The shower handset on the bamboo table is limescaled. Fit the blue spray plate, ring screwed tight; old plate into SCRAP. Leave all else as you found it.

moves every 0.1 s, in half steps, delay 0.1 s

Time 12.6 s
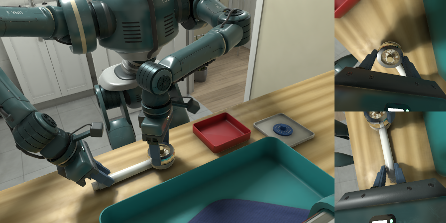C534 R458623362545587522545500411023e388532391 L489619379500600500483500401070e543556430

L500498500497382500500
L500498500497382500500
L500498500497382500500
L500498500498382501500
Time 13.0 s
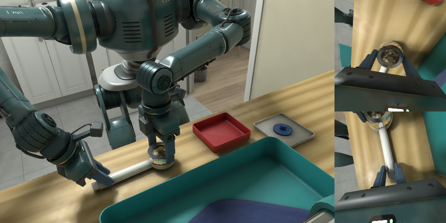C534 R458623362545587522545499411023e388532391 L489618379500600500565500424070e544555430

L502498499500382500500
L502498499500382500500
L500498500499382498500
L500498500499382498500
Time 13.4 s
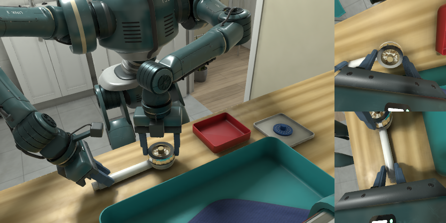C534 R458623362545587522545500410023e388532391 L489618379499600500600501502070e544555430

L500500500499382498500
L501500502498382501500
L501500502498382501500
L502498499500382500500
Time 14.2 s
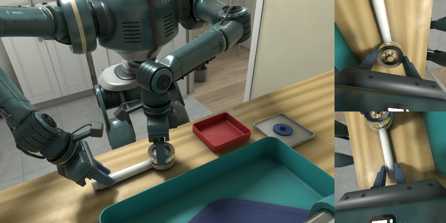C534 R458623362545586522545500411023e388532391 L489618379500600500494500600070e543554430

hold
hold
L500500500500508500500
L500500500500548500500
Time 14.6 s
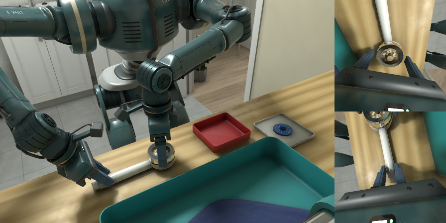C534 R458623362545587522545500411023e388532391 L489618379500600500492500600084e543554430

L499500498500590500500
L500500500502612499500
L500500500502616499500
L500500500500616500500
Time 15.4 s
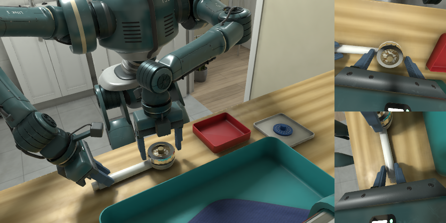C534 R458623362545587522545500411023e388532391 L489618379500600500598500522084e544555430

L500500500500616500500
L500500500502614499500
L500500500502614499500
L500500500501616502500
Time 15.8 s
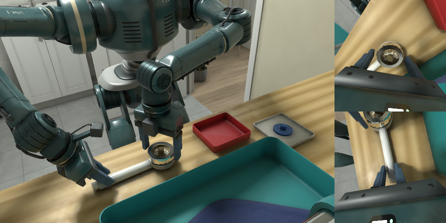C534 R458623362545587522545500411023e388532391 L489618379500600500580500440084e544555430

L500500500501616502500
L500500500502616499500
L499500498502616499500
L500500500500616500500
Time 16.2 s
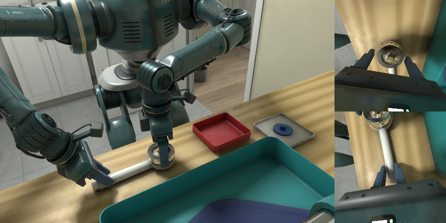C534 R458623362545587522545500411023e388532391 L489618379500600500507500400084e544556430

L500500500500616500500
L500500500502614499500
L500500500502606499460
L500500500500568500460
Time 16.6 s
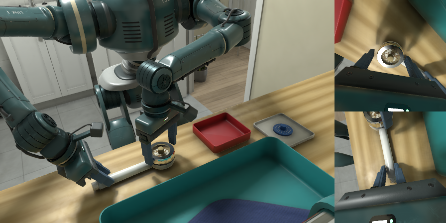C534 R458623362545587522545500411023e388532391 L489618379500600500429500430084e543556430

L500500500500526500460
L500500500500504500460
L500500500500498500490
L500500500500498500490
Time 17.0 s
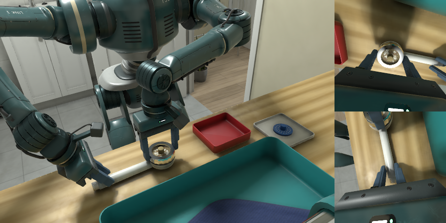C534 R458623362545587522545500411023e388532391 L489618379500600500411500455071e544556430

L500500500500500500490
hold
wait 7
L500500500500452500500
L500500500500402500500
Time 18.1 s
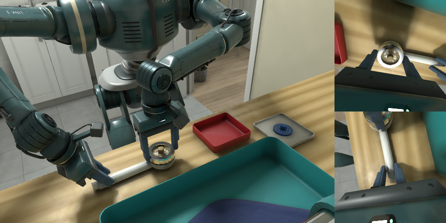C534 R458623362545587522545500411023e388532391 L489618379500600500413500451070e544556430

L500500500500384500500
L500500500498382501500
L500500500498382501500
L500500500498382501500
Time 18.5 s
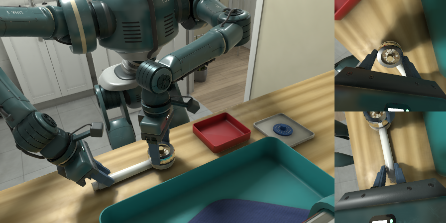C534 R458623362545587522545500411023e388532391 L489618379500600500469500405070e543556430

L500500500498382501500
L500500500497382500500
L500500500499382498500
L502500499499382498500
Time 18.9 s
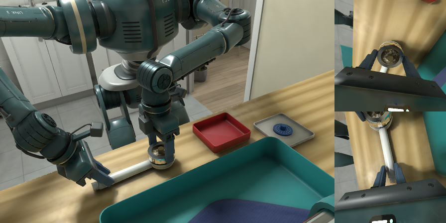C534 R458623362545587522545499411023e388532391 L489618379499600500554500416070e544555430

L502500499499382498500
L502500499499382498500
L502500499499382498500
L500500500499382498500
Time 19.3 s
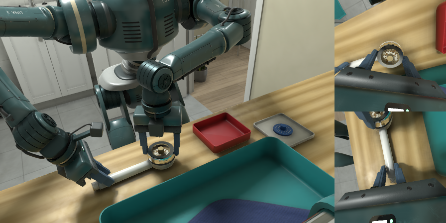C534 R458623362545587522545499411023e388532391 L489618379499600500600501499070e544555430

L500500500499382498500
L501500502499382498500
L501500502499382498500
L500500500500382500500
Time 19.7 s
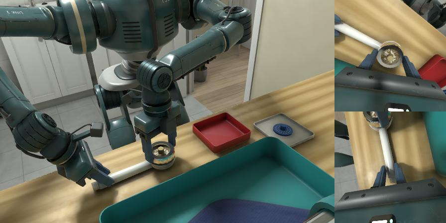C534 R458623362545587522545500411023e388532391 L489618379499600499573501569070e544554430

L500500500500382500500
L500498500500390500500
L500490500500430500500
L500482500500474500500
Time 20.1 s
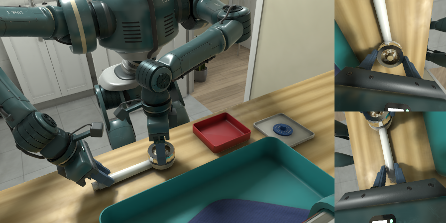C534 R458623362545587522545500411023e388532391 L489617379500600500489500599070e543554430

L500478500
L500482500
L500490500
hold
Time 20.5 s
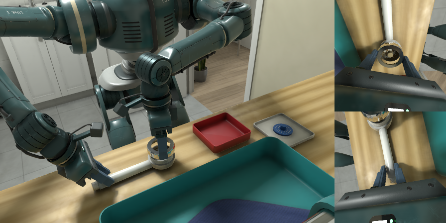C534 R458623362545587522545500411023e388532391 L489614379500600500484500599070e543551430

hold
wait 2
L502486506
L508474514
L517476534
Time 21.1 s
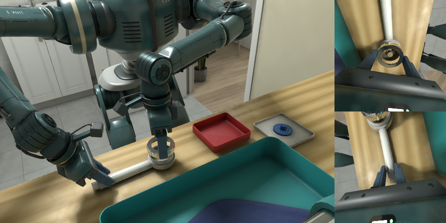C534 R458623362545587522545500411023e388532391 L489613379500600500484500599070e544551431

L526484557
L533494570
L535502573
L530514567503500500500
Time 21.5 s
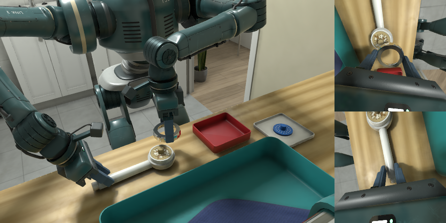C534 R458623362545587522545500411023e388532391 L494608390500600499484501599070e555547434

L524524551
L515536531
L509546516
L502550506
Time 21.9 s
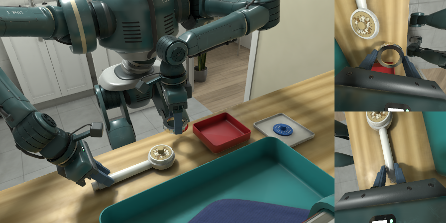C534 R458623362545587522545500411023e388532391 L500613401500600500484500599070e564548438

L501548502
L500540500e495516496
L500530500500500500519e496510498
L500516500e501504502
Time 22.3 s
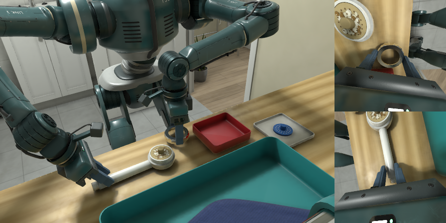C534 R458623362545587522545500411023e388532391 L500623402500600500484500599070e564553438

hold
hold
hold
hold
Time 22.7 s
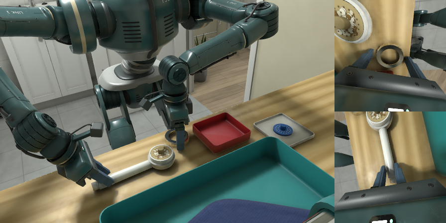C534 R458623362545587522545500411023e388532391 L500625402500600500484500599089e564554438

L500478500
L499454498
L495440489
L489438478500500500460
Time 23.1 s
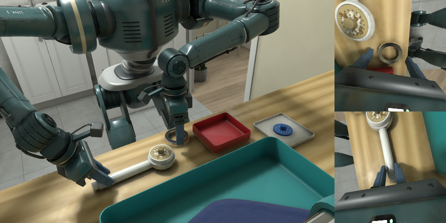C534 R458623362545587522545500411023e388532391 L500619402500600500484500599089e564551438

L479446456500500500460
L468460434500500500460
L464482425500500500460
L465502427
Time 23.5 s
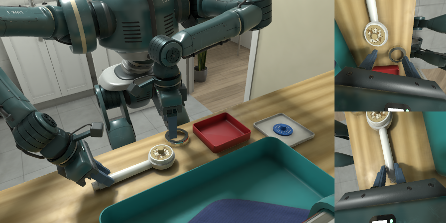C534 R458623362545587522545500411023e388532391 L494608391500600500484500599065e557547435

L472518439
L482530457
L491534477
L497534492
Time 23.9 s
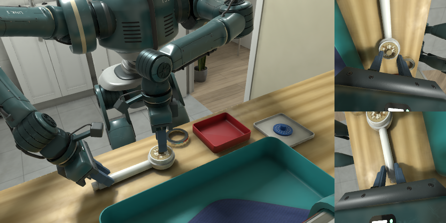C534 R458623362545587522545500411023e388532391 L489613379500600501484499599038e544550431

L499520498
hold
hold
L500500500500500500462
hold
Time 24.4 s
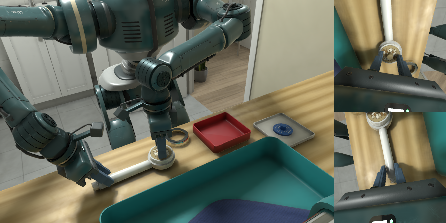C534 R458623362545587522545500411023e388532391 L489616379500600500484500599038e543552430

hold
hold
hold
hold
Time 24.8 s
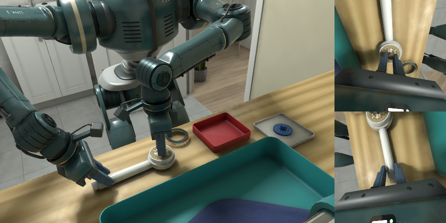C534 R458623362545587522545500411023e388532391 L489616379500600500484500599015e543552430

hold
hold
L503482500
L508466504
L522464514
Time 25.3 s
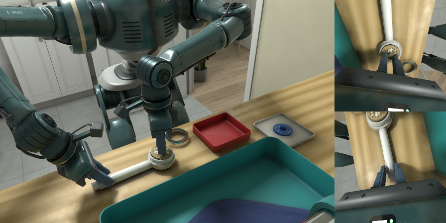C534 R458623362545587522545500411023e388532391 L489614379500600500484500599014e543552430

L539472524
L561482538
L577490546
L586496552
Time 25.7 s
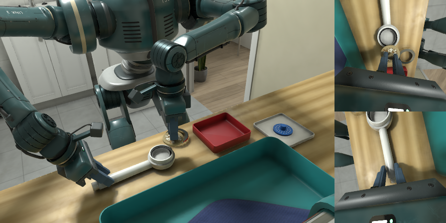C534 R458623362545587522545500411023e388532391 L499608385500600499484501599014e554547434

L590500554
L591502556
L588502555
L578504548
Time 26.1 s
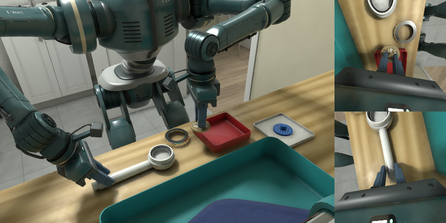C534 R458623362545587522545500411023e388532391 L519608397500600499484501599014e573546444

L564506538
L544508528
L527510518
L513508508
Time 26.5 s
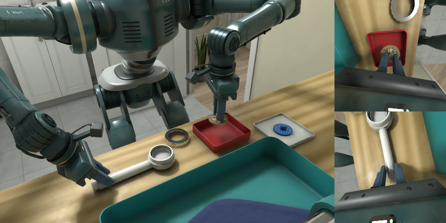C534 R458623362545587522545500411023e388532391 L531610404500600499484501599014e585546455

hold
hold
hold
L505516497
L510534493
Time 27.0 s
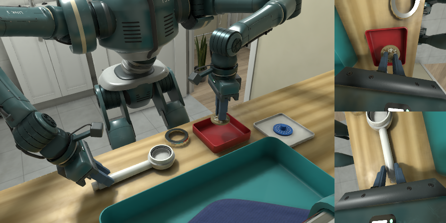C534 R458623362545587522545500411023e388532391 L532610405500600500484500599014e586547457

L510546493
L505546494
L502540499
L500530500500500500518
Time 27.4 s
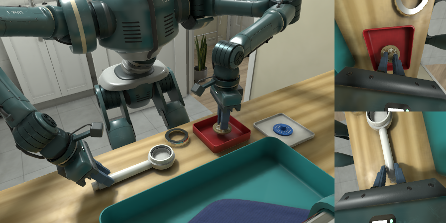C534 R458623362545587522545500411023e388532391 L534618404500600500484500599014e586551456

L500516500
hold
hold
hold
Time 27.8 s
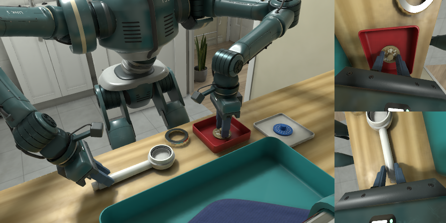C534 R458623362545587522545500411023e388532391 L534623403500600500484500599032e586554456

hold
L500480500
L503460500
L514448500
L530448501501500502513
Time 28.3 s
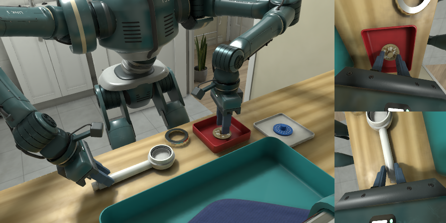C534 R458623362545587522545500411023e388532391 L534619403500600500484500599032e587552456

L553456502
L573470502500500500500e527478542
L590484502e531490547
L597494502e530498550
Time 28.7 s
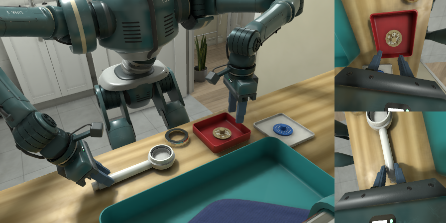C534 R458623362545587522545500411023e388532391 L545610404500600500484500599045e591547463

L599500505
L597502505
L586504503
L570508502
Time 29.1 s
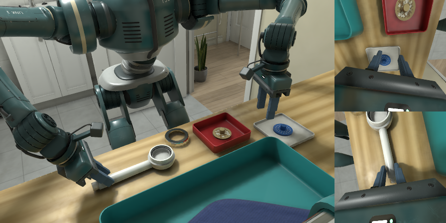C534 R458623362545587522545500411023e388532391 L566609404500600500484500599045e597547473

L548512502
L528514502
L513510501
L504504499500500500500
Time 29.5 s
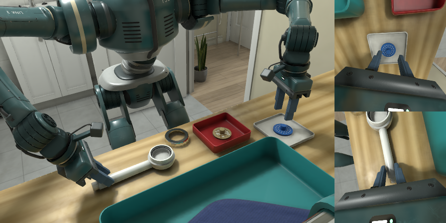C534 R458623362545587522545500411023e388532391 L577611405500600500484500599045e599549477

hold
hold
hold
L500514497500500500493
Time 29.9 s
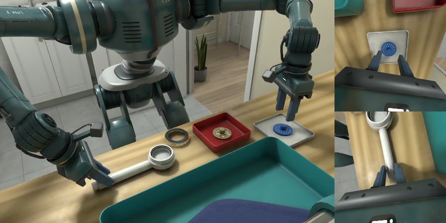C534 R458623362545587522545500411023e388532391 L578612405500600500484500599045e599549477

L504530495
L507542495
L505542497
L503536498
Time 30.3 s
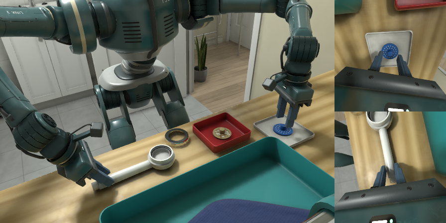C534 R458623362545587522545500411023e388532391 L579618404500600500484500599038e599552476

L502526499
L500514500
hold
L500500500
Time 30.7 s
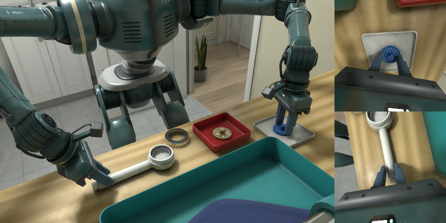C534 R458623362545587522545500411023e388532391 L579623404500600500484500599038e598554475

L500500500500500500462
hold
hold
hold
hold
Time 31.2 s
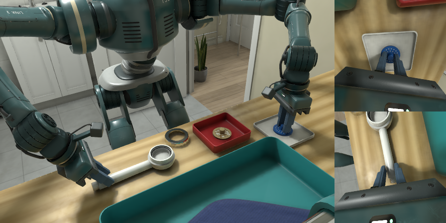C534 R458623362545587522545500411023e388532391 L579623404500600500484500599016e598554475

hold
hold
hold
L500478500
L497456500
